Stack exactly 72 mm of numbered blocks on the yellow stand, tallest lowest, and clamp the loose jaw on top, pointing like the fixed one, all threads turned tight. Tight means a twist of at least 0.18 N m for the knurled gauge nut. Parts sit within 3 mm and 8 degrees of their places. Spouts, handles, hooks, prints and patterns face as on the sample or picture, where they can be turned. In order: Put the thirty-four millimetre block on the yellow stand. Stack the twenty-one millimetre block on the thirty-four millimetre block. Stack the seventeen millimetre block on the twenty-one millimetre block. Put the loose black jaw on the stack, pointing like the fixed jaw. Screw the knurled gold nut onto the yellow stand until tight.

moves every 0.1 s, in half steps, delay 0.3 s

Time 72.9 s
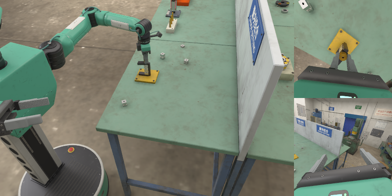C544 R427601352596506526526461412110e353673288 L485700537499600500498500400024e406648587

L499498497501608498500
L500498496501608498500e504504500
L500498496501608498500
L498498495501608498500
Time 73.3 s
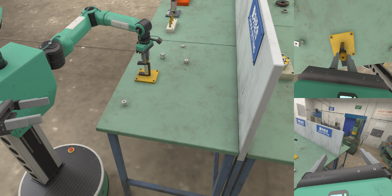C544 R427601352596506526526461412110e353673288 L485700537499600500429500430024e406647587

L498498495501608498500
L498498495500610500500
L498498495500608500500e504504500
L498498495498608499500
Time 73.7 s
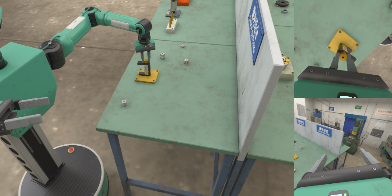C544 R427601352596506526526461412110e353673288 L485700537500600501400500499024e406647587

L496498494500608500500
L495498496500608500500
L495498496500608500500
L495498496500608500500e504504500
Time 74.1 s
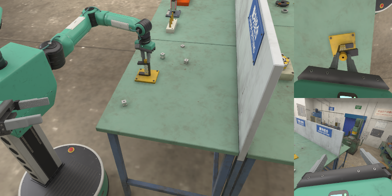C544 R427601352596506526526461412110e353673288 L485700537500600500428500570024e406648587

L495498496500608500500
L495498496500602500500
L495498496500566500500
hold
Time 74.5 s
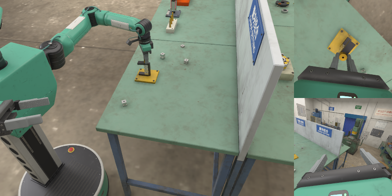C544 R427601352596506526526461412110e353673288 L485700537500600500497500600024e406648587

L494498498500504500500
hold
L494498498500500500511
hold
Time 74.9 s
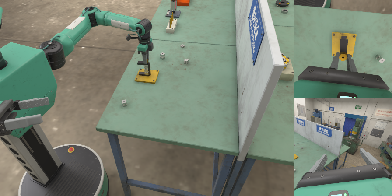C544 R427601352596506526526461412110e353673288 L485700537500600500535500594024e406648587

L496498499
hold
L498498499500492500500
L498498499500454500500
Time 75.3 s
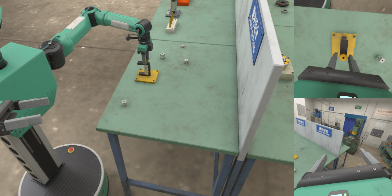C544 R427601352596506526526461412110e353673288 L485700537500600500535500593035e406648587

L498496499500414500500
L498496499500392500500e504506501
L496496499500388500500
L498496499500388500500
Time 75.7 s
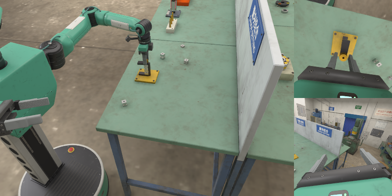C544 R427601352596506526526461412110e353673288 L485700537500600500515500599035e406647587

L498498499500390500500
L498498499498388499500
L496496499498388499500
L496496500500386500500e502504501
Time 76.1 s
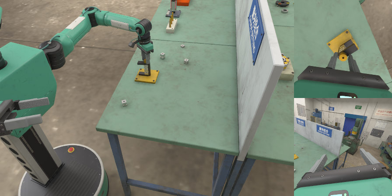C544 R427601352596506526526461412110e353673288 L485700537500600500432500573035e406648587

L498498499500388500500
L498498499500388500500
L498498499500388500500
L496496499500388500500
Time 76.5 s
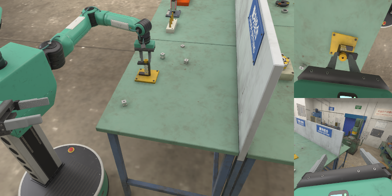C544 R427601352596506526526461412110e353673288 L485700537500600500400500502035e406648587

L496496499500388500500e502502501
L498498499500388500500
L498498499500388500500
L498498499500388500500
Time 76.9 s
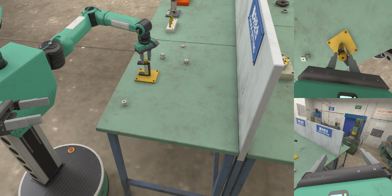C544 R427601352596506526526461412110e353673288 L485700537499600500430500429035e406647587

L496498499501388498500e502504501
L498498499501386498500
L498496499500386500500
L498498499498388499500
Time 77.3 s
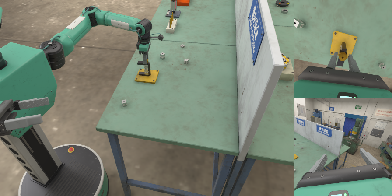C544 R427601352596506526526461412110e353673288 L485700537500600500502500400035e406647587

L496498499500388500500
L496498500500388500500
L498496499500388500500e506508500
L498496499500388500500
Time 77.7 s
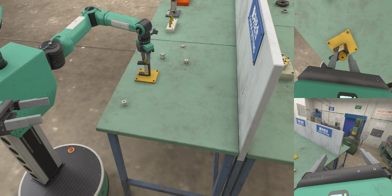C544 R427601352596506526526461412110e353673288 L485700537500600500574500432035e406647587

L498496499498392499500
L496500499498412499500
L496498499500438500500
L498498499500468500500
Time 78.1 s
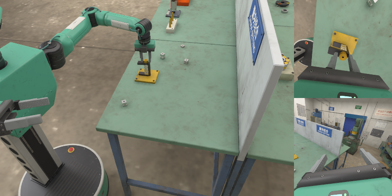C544 R427601352596506526526461412110e353673288 L485700537500600500600500505035e406648587

L498498499500488500500
hold
L498496499500500500465
L498496499
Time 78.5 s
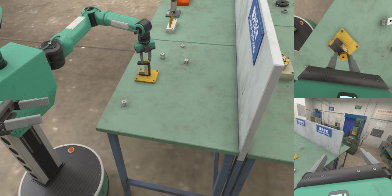C544 R427601352596506526526461412110e353673288 L485700537500600500594500534035e406648587

hold
hold
L496498499500508500500
L496498499500544500500
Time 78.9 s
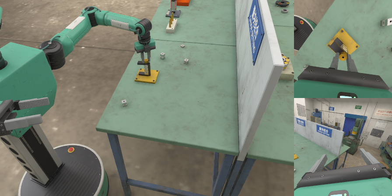C544 R427601352596506526526461412110e353673288 L485700537500600500594500534025e406648587

L496498499500582500500
L496498499500604500500
L496498499501608498500
L498498499501608498500e504506500
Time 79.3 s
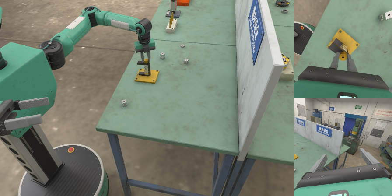C544 R427601352596506526526461412110e353673288 L485700537500600499600500505024e406647587

L498498499503608499500
L498498499501608498500
L498498499501606498500
L498498499501608498500
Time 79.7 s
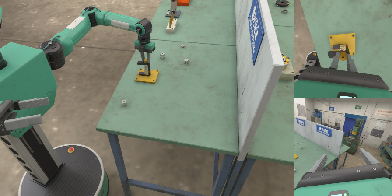C544 R427601352596506526526461412110e353673288 L485700537499600500575500434024e406648587

L498498499501610498500
L499498497501610498500e504504500
L499498497501608498500
L499498497501606498500
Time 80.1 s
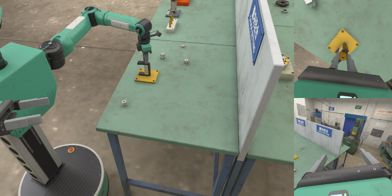C544 R427601352596506526526461412110e353673288 L485700537499600500518500402024e406647587

L499498497501608498500
L499498497501608498500
L499498497501608498500e504506500
L500498496501608498500
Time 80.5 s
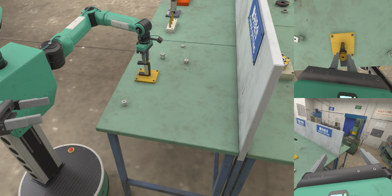C544 R427601352596506526526461412110e353673288 L485700537500600500436500423024e406647587

L498498495501608498500
L498498495501608498500
L498498495501608498500
L498498495501608498500
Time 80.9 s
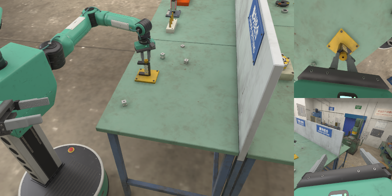C544 R427601352596506526526461412110e353673288 L485700537499600500401499490024e406648587

L498498495501608498500
L498498495499610497500e502504501
L495498496498608499500
L495498496498606499500
